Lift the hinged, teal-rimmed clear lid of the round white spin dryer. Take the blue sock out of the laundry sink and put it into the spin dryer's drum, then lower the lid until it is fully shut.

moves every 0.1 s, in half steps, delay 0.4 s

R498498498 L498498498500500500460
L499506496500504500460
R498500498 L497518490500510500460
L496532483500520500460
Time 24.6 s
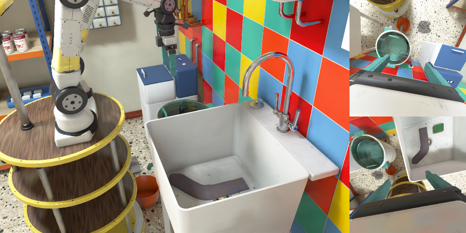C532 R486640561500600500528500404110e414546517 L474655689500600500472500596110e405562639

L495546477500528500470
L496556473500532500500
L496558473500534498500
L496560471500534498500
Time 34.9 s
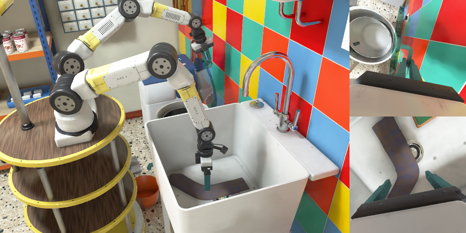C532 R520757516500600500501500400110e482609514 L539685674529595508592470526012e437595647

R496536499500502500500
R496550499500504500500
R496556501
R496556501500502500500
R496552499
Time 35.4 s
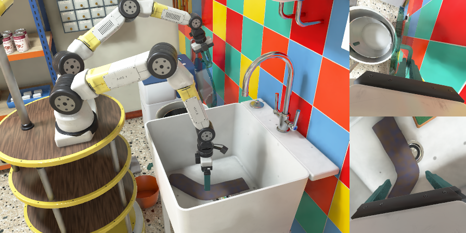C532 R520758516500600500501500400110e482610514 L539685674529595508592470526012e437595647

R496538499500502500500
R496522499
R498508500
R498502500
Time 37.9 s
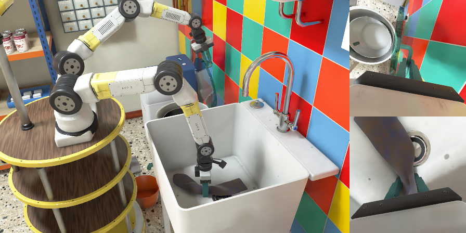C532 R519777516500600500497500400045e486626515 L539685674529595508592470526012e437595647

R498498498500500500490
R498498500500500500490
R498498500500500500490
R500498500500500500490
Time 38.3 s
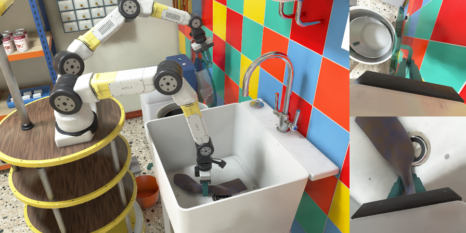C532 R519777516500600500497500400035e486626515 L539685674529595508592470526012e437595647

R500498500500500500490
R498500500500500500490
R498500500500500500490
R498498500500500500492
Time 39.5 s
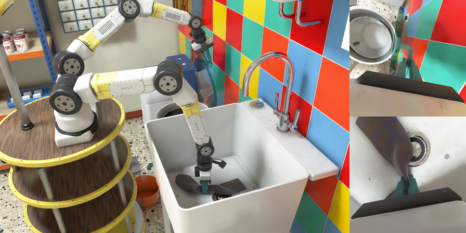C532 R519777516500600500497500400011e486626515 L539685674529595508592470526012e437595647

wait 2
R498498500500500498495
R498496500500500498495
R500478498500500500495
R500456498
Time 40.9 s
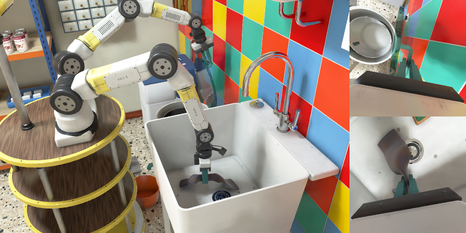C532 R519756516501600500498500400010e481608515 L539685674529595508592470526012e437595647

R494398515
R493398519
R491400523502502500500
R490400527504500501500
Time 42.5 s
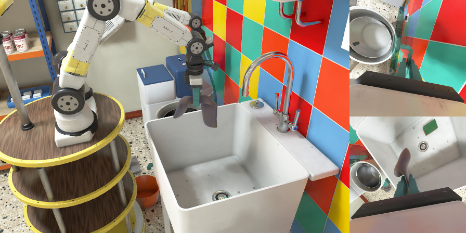C532 R512668540501599510498510401010e437555516 L539685674529595508592469526012e437596647

hold
hold
hold
R498498498
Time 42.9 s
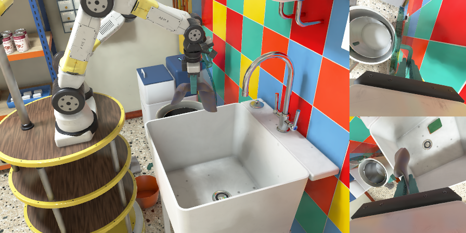C532 R510659545500599513499513401009e433553516 L539685674530595508592469526012e437595647

hold
R498500498
R498500498
hold
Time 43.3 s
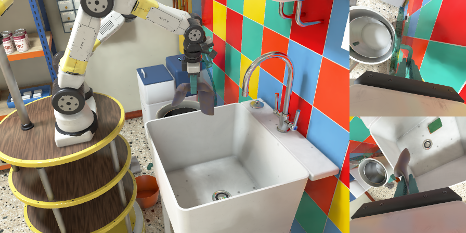C532 R510659545500599514499514401009e433553516 L539685674530595508592469526012e437595647

hold
hold
hold
hold
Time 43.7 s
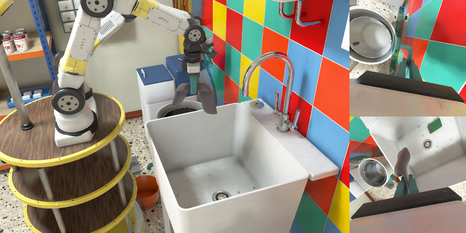C532 R511659545500599514499514401009e433553516 L539685674530595508592469526012e437595647

hold
hold
hold
hold
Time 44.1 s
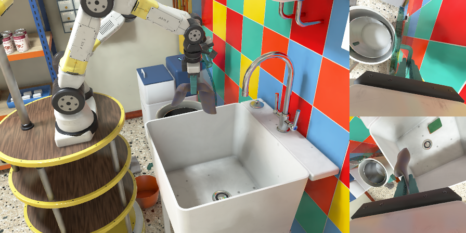C532 R511659545500599513499513401009e433553516 L539685674530595508592469526012e437595647

hold
hold
hold
hold
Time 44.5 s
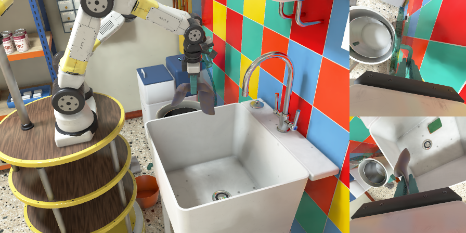C532 R511659545500599514499514401009e433553516 L539685674530595508592469526012e437595647

hold
R498498502
R493498521506500499500
R488500545508500499500
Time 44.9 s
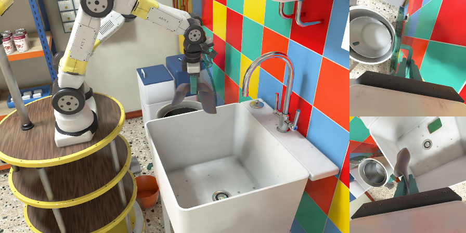C532 R511659545500599514499514401009e433553516 L539685674530595508592469526012e437595647

R482500570510500497500
R477502592515500496500
R473502603517500496500
R475506605516498498500
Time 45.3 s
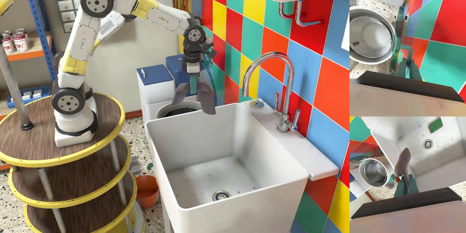C532 R510659547500599515499515401009e433553516 L539685674530595508592469526012e437595647

R477512604516498498500
R479520602517500496500
R482530600517500496500
R482538596514498498500
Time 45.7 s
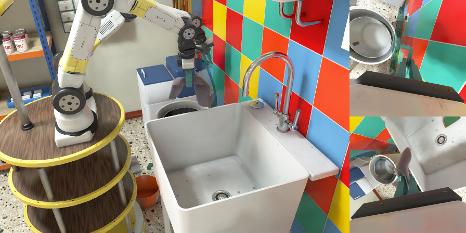C532 R506660566502597523500523403009e432552519 L539685674530595508592469526012e437595647

R487548593512498498500
R489554589510500497500
R492558586510500497500
R492560584510500497500
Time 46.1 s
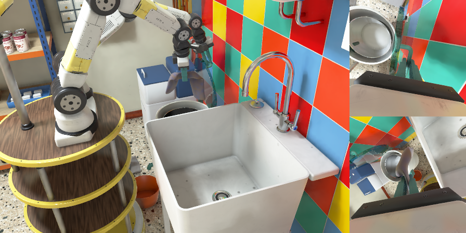C532 R502665590504594534501534406009e436555525 L539685674530595508592469526012e437595647

R492562584510500497500
R492562584510500497500
R494564582510500497500
R494562584513500496500
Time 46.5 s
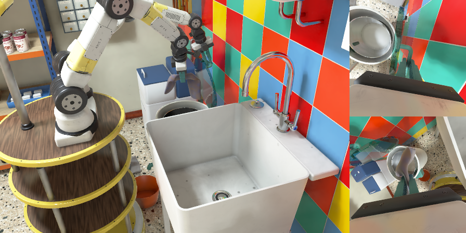C532 R500677611505592540502540408009e445561535 L539685674530595508592469526012e437595647

R494562584513500496500
R494562582510498497500
R495566578510498497500
R494572572510500497500
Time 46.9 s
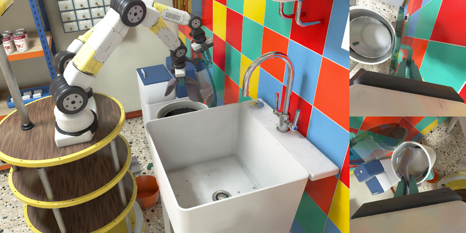C532 R499692630505589546502545411009e454572547 L539685674530595508592469526012e436595647

R496582558505500497500
R500592544499500496500
R502600527491502495500
R505604511485502494500
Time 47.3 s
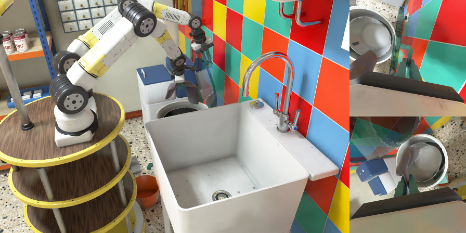C532 R498706649506585552504551414009e461586559 L539685674530595508592469526012e436595647

R504606501483502493500
R505606495483502493500
R505600495483502493500
R505594495484502496500
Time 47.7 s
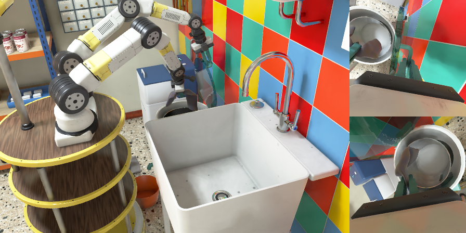C532 R498727659508586550504549413009e463603573 L539685674530595509592469526012e436595647

R505588497486502496500
R504586499488500496500
R504584499488500496500
R504584499488502496500
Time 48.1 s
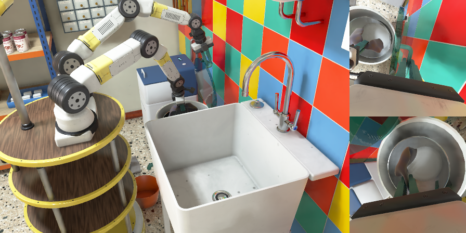C532 R499751660512592538505538407009e457620588 L539685674530595509592469526012e436595647

R502582500490502497500
R502578498490500497500
R502562498492500497500
R500542498494500497500
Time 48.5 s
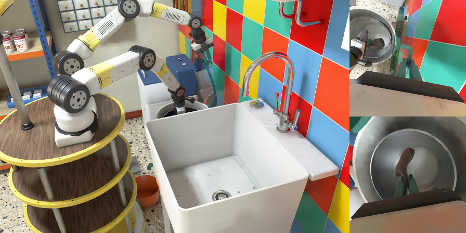C532 R500771660513595529504529404009e452640595 L539685674530595509592469526012e436595647

R500518498
hold
R499496496
hold
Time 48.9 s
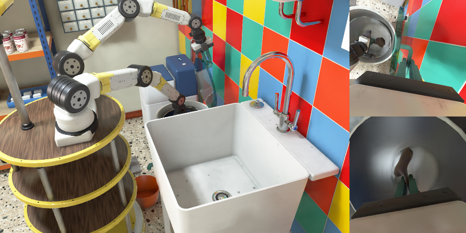C532 R501788660515596522504522402009e446663597 L539685674530595509592469526012e436595647

R499498496498500500500
hold
hold
R498496498498500500500
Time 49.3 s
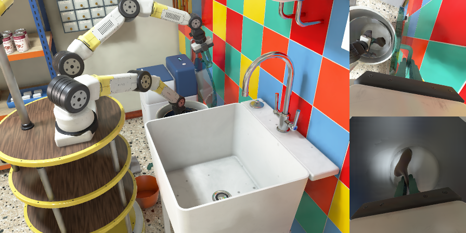C532 R501791660516596521504521402009e445667596 L539685674530595509592469526012e437595647

hold
hold
hold
hold
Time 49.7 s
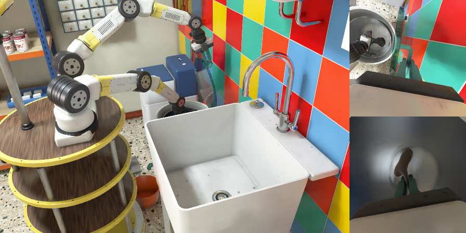C532 R501791660516597521504521402009e445667596 L539685674530595509592469526012e437595647

R499496496500500500540
R499496496500500500540
R498498498500500500540
R498498498498500500540
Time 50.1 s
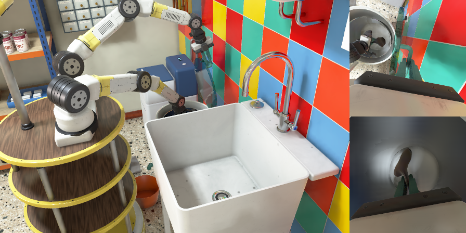C532 R501791660516597521504520402009e445668596 L539685674530595509592469526012e437595647

R499496496498500500540
R498496498500500498531
hold
hold
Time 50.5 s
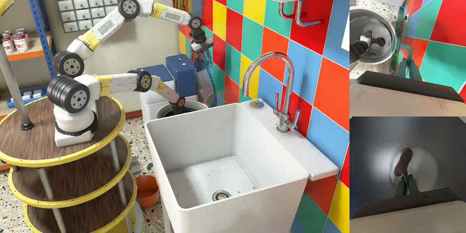C532 R501791660516597521504521402017e445667596 L539685674530595509592469526012e437595647

R499490496
R497472495502500502500
R495448493506500503500
R491424491508500501500
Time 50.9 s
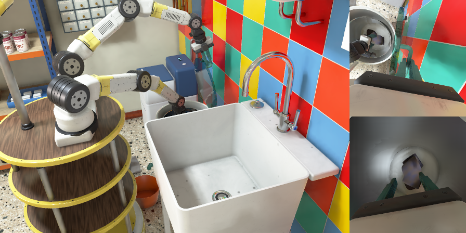C532 R501791660516597521504520402069e445667597 L539685674530595509592469526012e437595647

R489408490508500501500
R489402490508498503500
R492400489510498503500
R492398489510498503500
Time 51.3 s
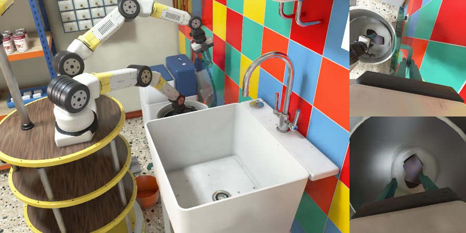C532 R500785660515596523504522403069e447658598 L539685674530595509592469526012e437595647

R492398485508498503500
R491402477510498503500
R495406467510500503500
R498410455506500503500
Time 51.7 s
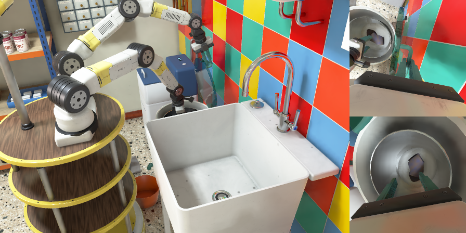C532 R498764658514594530504529404069e452631595 L539685674530595509592469526012e437595647

R500416443
R504424432502500502500
R507430426
R507434422
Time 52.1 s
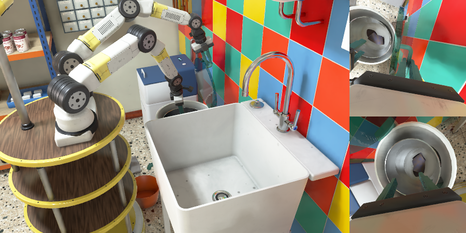C532 R497742653513592537505536407069e457609584 L539685674530595508592469526012e437595647

R505436422502498502500
R507436420
R509436421
R507436420502500502500
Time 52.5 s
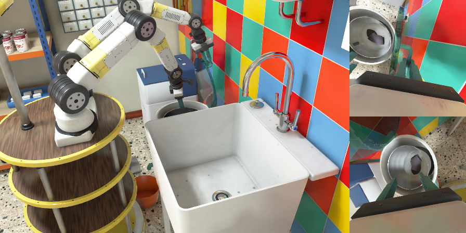C532 R497725639512592538504538408069e458592569 L539685674530595508592469526012e437595647

R505438420
R507440422
R505446434
R503458448502500500500
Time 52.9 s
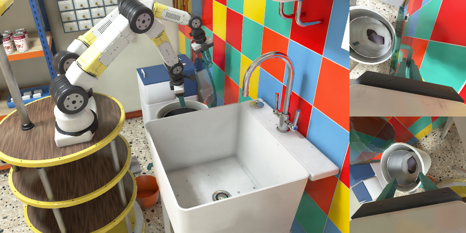C532 R499710622512591539505539408069e458578552 L539685674530595508592469526012e437595647

R501472466
R501488482
hold
hold
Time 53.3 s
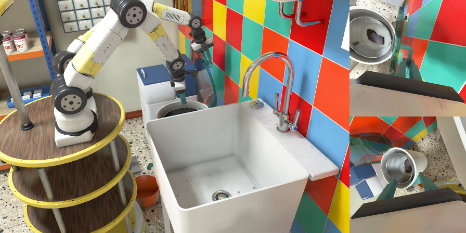C532 R500697605511591540505540408069e453568536 L539685674530595508592469526012e437595647

hold
L475498490500498502500
L452498483499498504500
L427504475497498506500
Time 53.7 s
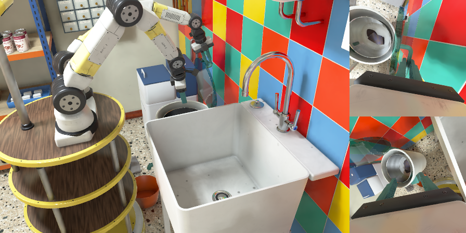C532 R500694601511591541505541409069e452566531 L539685674530595508592469526012e437595647

L408512469497498508500
L400524467495498509500
L400532467495498509500
R500498498 L404542468494498511500
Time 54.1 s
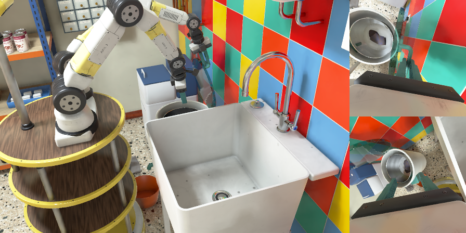C532 R500694601511591541505541409069e452566531 L534686673529595509592470526012e433591647

L408548469494498511500
L411556471495498509500
L415568474495498509500
L423572475494498511500
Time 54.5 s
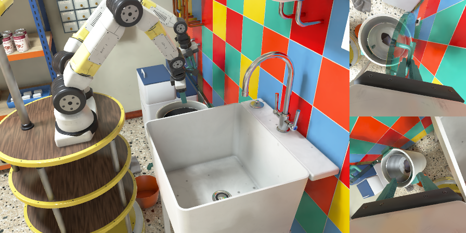C532 R500694601511591541505541409069e452566531 L513691667523597507593476526012e423579647

L428576478496498512500
L434582478497500510500
L440586481497500510500
L450590485497498510500
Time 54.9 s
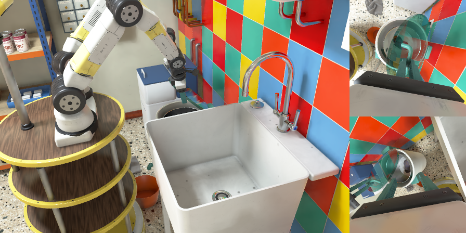C532 R500694601511591541505541409069e452566531 L494704661516599505595483527012e419576647

L458590486497498508500
L467580489497500508500
L477570493497500508500
L482552495497500506500
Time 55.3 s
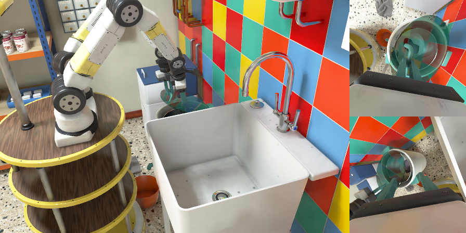C532 R500694601511591541505541409069e452566531 L479723657508600503596491527012e424581648

L488540496497500506500
L490534497
L492528497499500504500
L494514499
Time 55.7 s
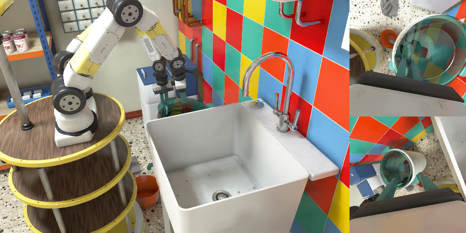C532 R500694601511591541505541409069e452566531 L472741655503600501596496528012e433593650

L496506499
L496500499
hold
L496502499500500502540
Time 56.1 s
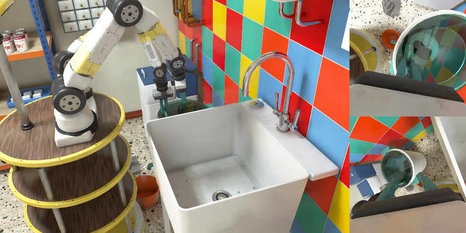C532 R500694601511591541505541409069e452566531 L471750654501600500596499528012e437600651

L496502499500500502540
L496502499500500500540
L496502499500500500540
L496502499500500502540
L500500498500500500533
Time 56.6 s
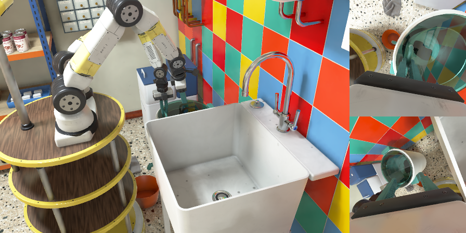C532 R500694601511591541505541409069e452566531 L471750654500600500596500528012e437600651

hold
hold
L500494500
L500480500
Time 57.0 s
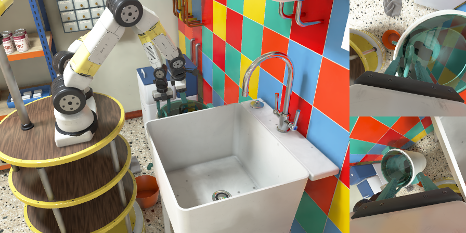C532 R500694601511591541505541409069e452566531 L470751654500600500596500528052e437601651

L498462498
L498440498
L494422499
L490412497
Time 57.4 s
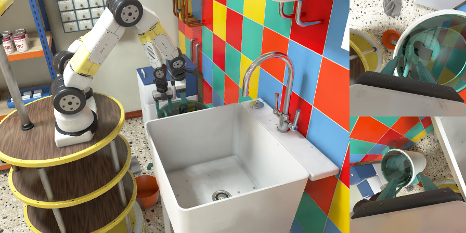C532 R500694601511591541505541409069e452566531 L470750654500600500596500528059e437600651

L487410494
L485414494
L483420493
L485438494
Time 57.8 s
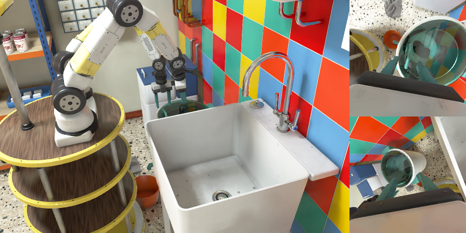C532 R500694601511591541505541409069e452566531 L469735654500600500596500528059e431590650

L488456496
L494476497
hold
hold
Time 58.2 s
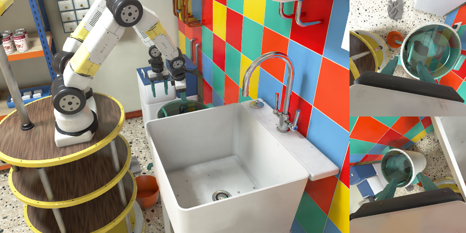C532 R500694601511591541505541409069e452566531 L466717653501600500596499528059e419576648

hold
hold
hold
hold
